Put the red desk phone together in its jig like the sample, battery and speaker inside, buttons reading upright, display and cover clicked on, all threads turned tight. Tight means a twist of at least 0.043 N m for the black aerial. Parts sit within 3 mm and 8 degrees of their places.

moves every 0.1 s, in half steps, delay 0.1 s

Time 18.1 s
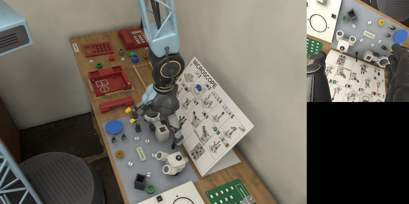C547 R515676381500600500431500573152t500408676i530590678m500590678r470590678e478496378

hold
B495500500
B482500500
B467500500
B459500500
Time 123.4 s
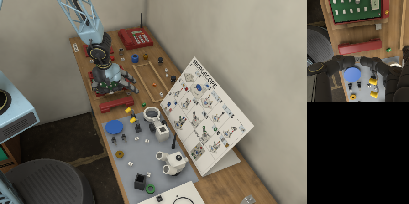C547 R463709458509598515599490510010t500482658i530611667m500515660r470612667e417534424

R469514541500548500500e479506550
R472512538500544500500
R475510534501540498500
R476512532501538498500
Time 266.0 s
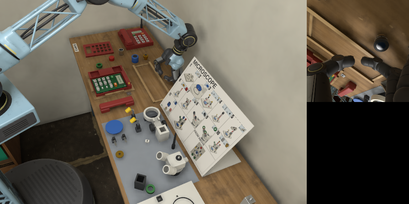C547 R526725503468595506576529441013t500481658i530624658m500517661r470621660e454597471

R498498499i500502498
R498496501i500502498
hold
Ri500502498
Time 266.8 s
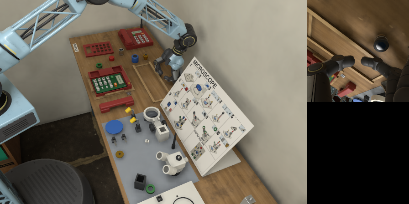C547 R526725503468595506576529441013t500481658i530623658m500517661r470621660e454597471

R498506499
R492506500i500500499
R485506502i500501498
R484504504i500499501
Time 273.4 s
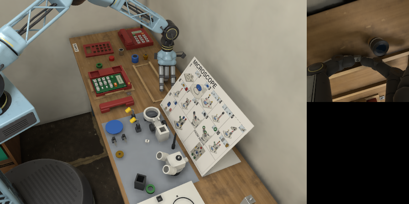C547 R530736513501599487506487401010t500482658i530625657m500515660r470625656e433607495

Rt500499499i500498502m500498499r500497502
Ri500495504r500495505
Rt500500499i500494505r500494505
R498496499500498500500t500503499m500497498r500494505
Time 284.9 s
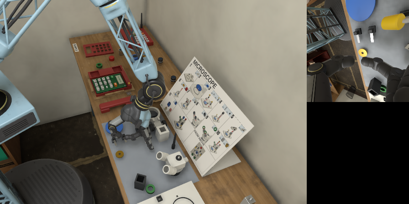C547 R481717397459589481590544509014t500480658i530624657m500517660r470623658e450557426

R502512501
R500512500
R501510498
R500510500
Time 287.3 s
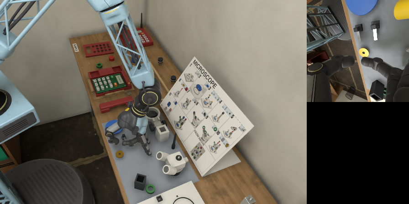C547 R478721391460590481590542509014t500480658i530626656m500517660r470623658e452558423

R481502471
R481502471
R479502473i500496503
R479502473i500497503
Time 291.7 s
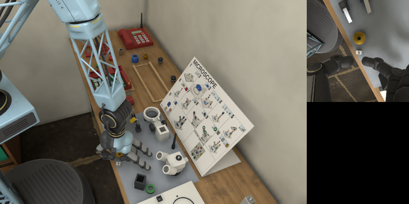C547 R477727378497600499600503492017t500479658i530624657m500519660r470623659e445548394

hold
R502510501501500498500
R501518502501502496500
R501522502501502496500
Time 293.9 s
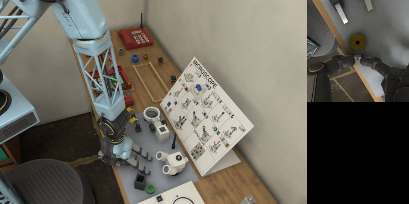C547 R478736378500600500600500490010t500481658i530621660m500514660r470619662e452553388

R500474500i500494505r500501499
R499444502t500502499i500494504m500497499r500502498
R499414502i500495503r500502498
R499398504500498500500i500496502
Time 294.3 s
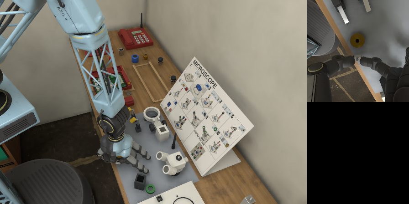C547 R478728378500600500600500490010t500481658i530614665m500514660r470614666e443546392

R495402524500486500500
R487416550500472500500
R480446582500456500500
R476472601500444500500i500499501r500505496
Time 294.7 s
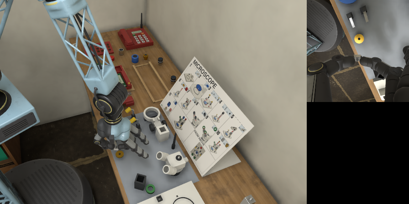C547 R476709385501600501600499504010t500481658i530611667m500514660r470612668e425534400

R476486610500440500500
R473488611501440498500
R473486611501440498500
R473486611502440499500
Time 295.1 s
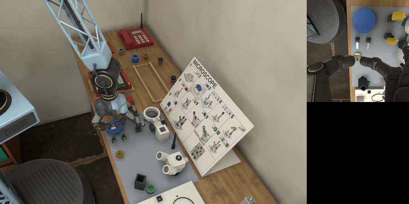C547 R471705408502600501589498546010t500481658i530610668m500514660r470612667e418531407

R475492612502438501500
R474500609502438501500
R476514610502440499500
R476524608504442499500
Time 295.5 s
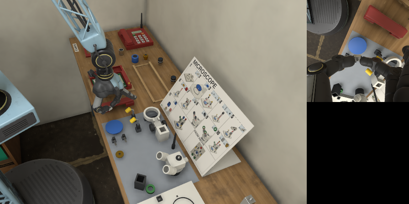C547 R466704432501600502560498580010t500481658i530610668m500514660r470612667e416531414

R477530606504442501500
R477530606504442501500
R476530608504442499500
R474530607504442499500
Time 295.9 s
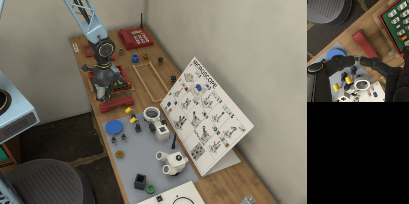C547 R461710455500600504521496598010t500481658i530610668m500514660r470612667e422536424

R476532608502442499500
R477532604502442501500
R478534596504448501500
R483536578504458501500
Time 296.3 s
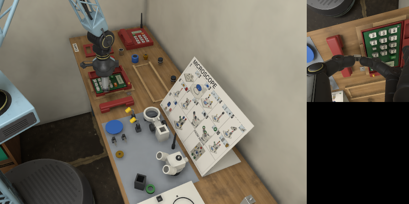C547 R455717477498600504479495598010t500481658i530610668m500514660r470612667e428543436

R491540552502472499500
R494538525502486499500
R498524508
hold
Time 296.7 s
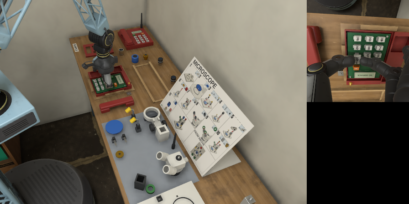C547 R453725487497600505462494592010t500481658i530610668m500514660r470612667e432549443

hold
R501500498500500500500
Rt500503498
R502504499i500499501r500504497
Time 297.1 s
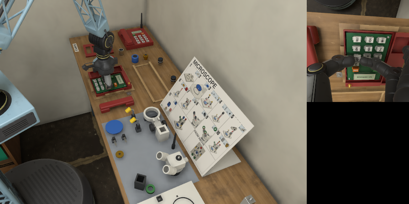C547 R453726487498600505462494592010t500481658i530610668m500514660r470612667e433549443

R504506499
R504510499i500498501r500503497
R502510499
R500510500
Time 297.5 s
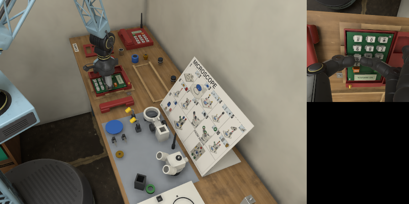C547 R454727486497600505462494592010t500482658i530609669m500514660r470612667e434551443

R500510500
R500508500
hold
hold
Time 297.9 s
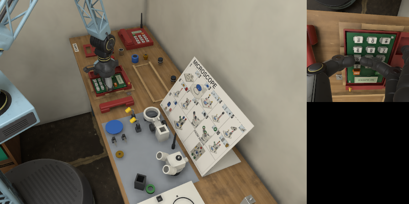C547 R454729486497600505462494592010t500482658i530608669m500514660r470610669e435552444

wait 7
Rt500501499m500498499r500503498
Rt500501500m500499500r500501500
Rt500499500m500501500
hold
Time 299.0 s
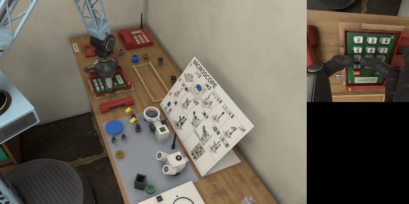C547 R454729486498600505462494592010t500482658i530608669m500514661r470610669e435552444

Rt500498500m500502500r500499501
Rm500502500r500501500
Rt500499500m500502500
Rm500502500
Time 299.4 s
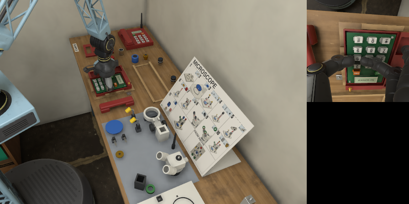C547 R454729486498600505462494592013t500480658i530608669m500516660r470610669e435552444

R500490500
R500470500r500501499
R499452498i500506496m500501500r500507495
R499446498i500511493r500507495
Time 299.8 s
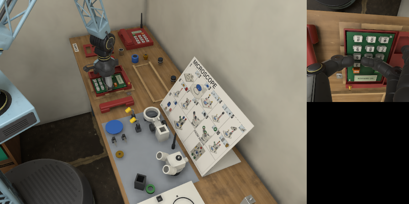C547 R454725487498600506462494592014t500480658i530608669m500517660r470608670e432548441

R500448500i500513491r500513490
R500448500t500501500i500510492r500510492
R500446500i500506495r500509492
R500446500r500505496
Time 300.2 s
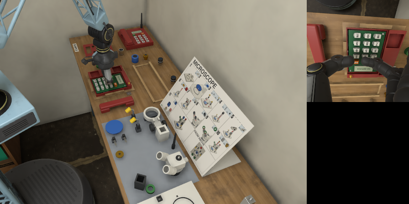C547 R454713486498600506462494592014t500480658i530621660m500518660r470619662e426541434

R500458500i500502498r500504496
R500478500r500504496
hold
hold
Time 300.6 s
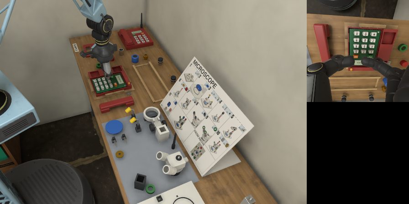C547 R454706486498600506462494592014t500481658i530624657m500518660r470624658e423538430

hold
Rt500492509i500488510m500497504r500489509
Rm500516506r500487510
Rt500493508m500518506
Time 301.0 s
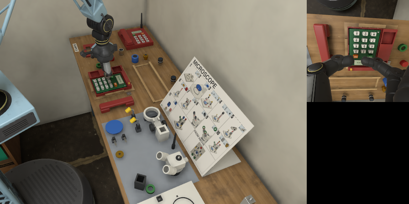C547 R454706486498600506462494592020t500476664i530616664m500519664r470617663e423538430

Rt500496505m500518506
Rm500519504
Rm500519503
Rm500520502
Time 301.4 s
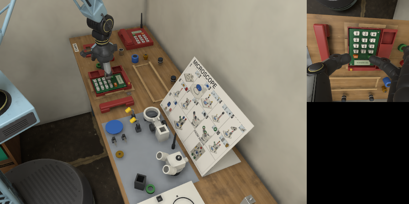C547 R454706486498600506462494592049t500472668i530612667m500544670r470612666e423538430

Rm500515502
Rm500511502
Rt500497502m500509502
Rt500494504m500508502
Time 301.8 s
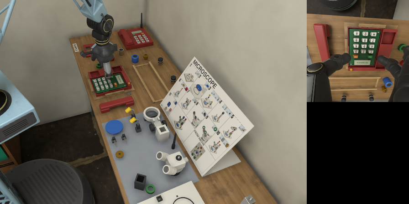C547 R454706486498600506462494592067t500471670i530612667m500561673r470612666e423538430

Rt500492505m500508502
R499500504t500493504m500507501
R493504525m500507501
R486508552498502499500t500498501m500507501
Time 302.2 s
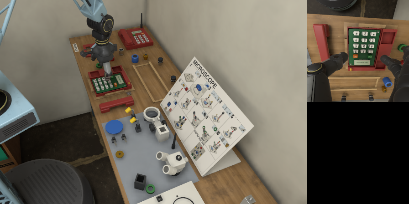C547 R454707488498600506462494592084t500462675i530612667m500570675r470612666e423539432

R478512579496502499500m500507501
R475514599494502498500m500507500
R472514607494502498500m500507500
R472516608495502496500m500507500
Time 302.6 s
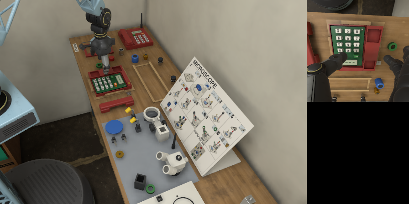C547 R449709507498600502463498593094t500462676i530612667m500578675r470612666e421544446

R470516608497502497500m500507500
R468516607497504497500m500507499
R470516608497504497500m500507499
R470516608497502497500m500507499
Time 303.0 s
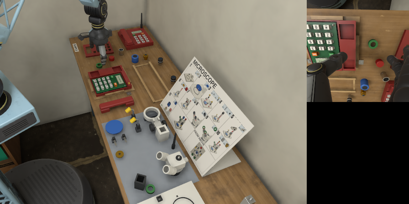C547 R442713530500600498466502594102t500462676i530612667m500587675r470612666e418552463

R472516608496502499500m500506499
R472516608496502499500m500506499
R472516608496502499500m500506499
R470516606497502497500m500506499
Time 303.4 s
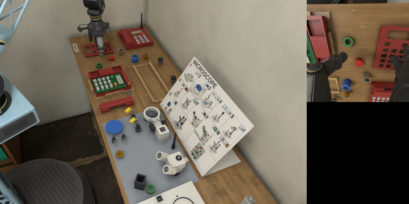C547 R436717553501600494467506594111t500462676i530612667m500596673r470612666e414564478

R475524593497502497500m500506498
R477532577m500507498
R488540548m500507497
R496538522501500498500m500507497
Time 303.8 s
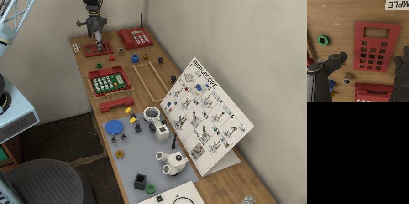C547 R432723569502600492468509594119t500462676i530612667m500604671r470612666e411576490

R501524504m500507496
R500508500m500506497
hold
hold
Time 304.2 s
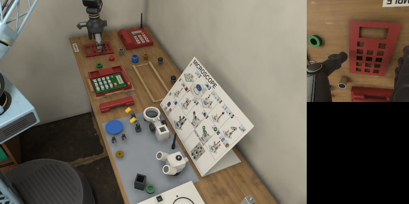C547 R432726570503600492469509595127t500462676i530612667m500612667r470612666e411578492

R503510505t500503499
R503522509
R502530507t500504498
R499528502
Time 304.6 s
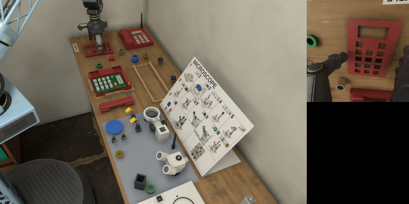C547 R432730571503600491468509594125t500464675i530612667m500612667r470612666e411581494

R501518498
hold
Rt500501499
Rt500502499
Ri500496503m500494504r500493505
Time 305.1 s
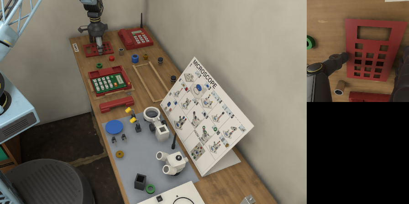C547 R432732571503600492468509594122t500466673i530612667m500612667r470612666e411583495

Rt500500501i500490506m500490506r500490506
Rt500499501i500493504m500490506r500490506
Rt500498501m500493504r500492504
Ri500496502m500494503r500493504
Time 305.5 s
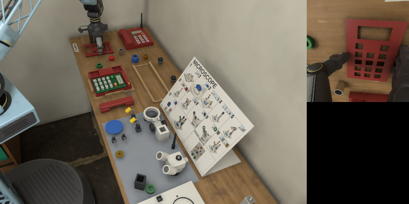C547 R432732571503600492468509594114t500466673i530604672m500603672r470603672e411583494

Ri500495502m500494503r500491504
Rt500501500m500494503r500489505
Rt500502499i500496502m500494503
Rt500505498i500495502
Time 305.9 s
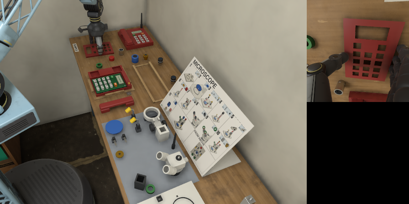C547 R432732571503600492468508594111t500464674i530599674m500598675r470597675e411582494

Ri500495502
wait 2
R500498500
R501490498498502501500
R502472494498506501500
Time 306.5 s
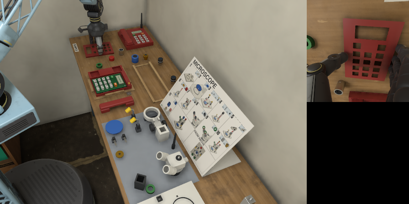C547 R432732571503600492468508595111t500464674i530597675m500597675r470596675e412582494

R504456487500516500500
R510450467500538500500
R515456450500562500500
R520470441498572499500
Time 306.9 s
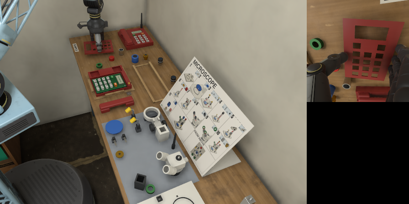C547 R433723566501600492488508599110t500463674i530597675m500597675r470596675e410573489

R518482439498574501500
R518488441499574502500
R520488439500574500500
R518490439500574500500
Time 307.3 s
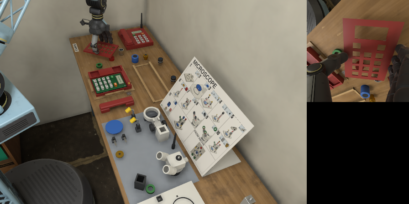C547 R437720554496600493541508591110t500463674i530597675m500597675r470596675e408566483

R518490441499574502500
R520490441498574501500
R520488439498572499500
R518490441498572499500
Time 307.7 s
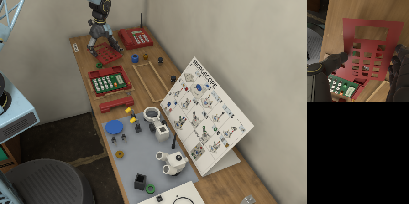C547 R441717541492600495582509556110t500463674i530597675m500597675r470596675e407559478

R518490441500574500500
R518490441500574500500
R516490438500572500500
R518490439500572500500
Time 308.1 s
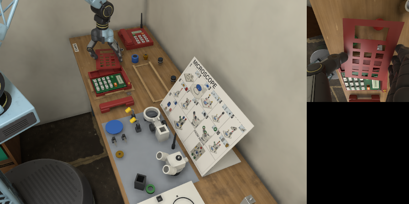C547 R445715528491600500599509505110t500463674i530597675m500597675r470596675e405554473

R518490439498574501500
R518488441498574499500
R515490442500572500500
R516490440500572500500
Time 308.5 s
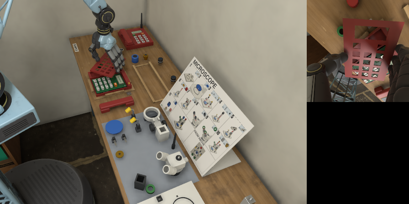C547 R448713516492600504588509453110t500463674i530597675m500597675r470596675e402549468

R518494439498572499500
R517506444498566499500
R514518454500558500500
R510530466500542500500
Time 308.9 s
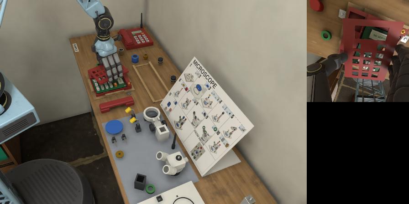C547 R452713504495600508554509416110t500463674i530597675m500597675r470596675e401547465

R506534479498526499500
R503524490498512499500
hold
hold
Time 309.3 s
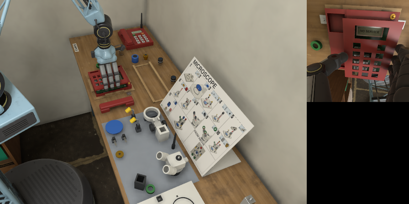C547 R453719500497600508538509408110t500463674i530597675m500597675r470596675e403549467

hold
R500500500
R501504498
R501508498502500501500
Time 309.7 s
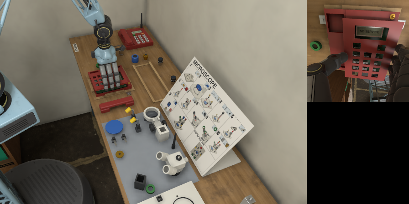C547 R453719500497600508539508408110t500463674i530597675m500597675r470596675e404549468

R500512500
R500512500504500501500
R498510499
R501510498
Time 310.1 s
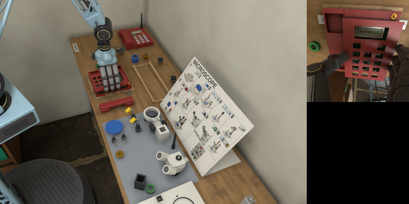C547 R453721500496599510538510408110t500463674i530597675m500597675r470596675e407550467

R500510500
R499512502
R500510500
R501510498
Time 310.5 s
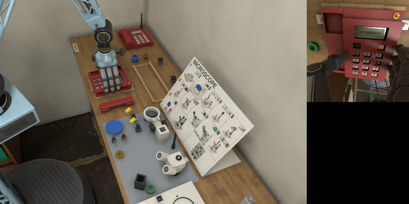C547 R453724500496599510539511408110t500463674i530597675m500597675r470596675e409551468

R501510498
R500510500
R500508500
R500498500t500508498i500497501
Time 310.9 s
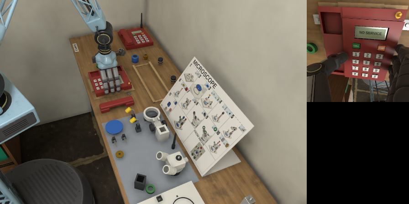C547 R453726500496599510538510408111t500463674i530597675m500597676r470596676e409552469

Rt500510497i500496501
Rt500512497
Rt500513497i500496502
R500498500t500515497
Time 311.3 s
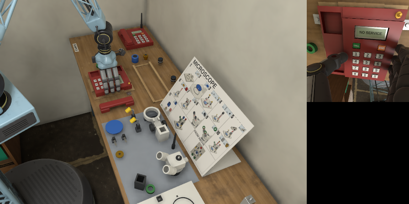C547 R453725500496599510538510408110t500463674i530596674m500597676r470596676e409552468

hold
Rt500505498i500509495m500509495r500509495
Rm500510494r500510494
Rt500504498i500509495m500510494r500510494
Rt500504498i500504498m500503498r500504498
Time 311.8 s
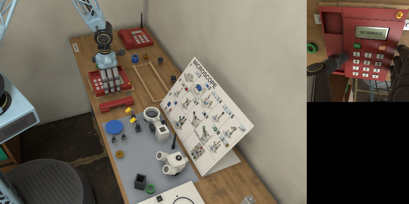C547 R453725500496599510538511408117t500465674i530604671m500605671r470604671e410552468

R501500498t500505498i500499500m500498501r500499501
Ri500497501m500497503r500496503
Rt500507498i500497502m500497502
Rt500507497i500499501
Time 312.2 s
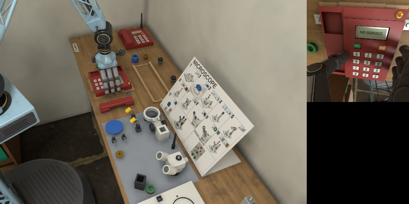C547 R453725500496599510538511408117t500465673i530604670m500605671r470604672e410552468

Rt500508498
Rt500508498
Rt500509498
Rt500510498
Rt500511497
R501494496
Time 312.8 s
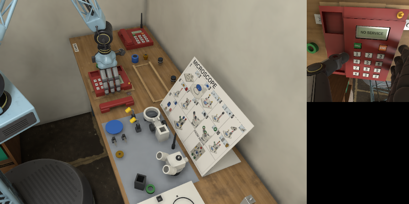C547 R453725500496599510539511408114t500466673i530603671m500603672r470602673e410552468

R501486496t500510497
R509482484492500498500t500509497
R520484462483500493500t500507497
R521490456481502492500t500506498
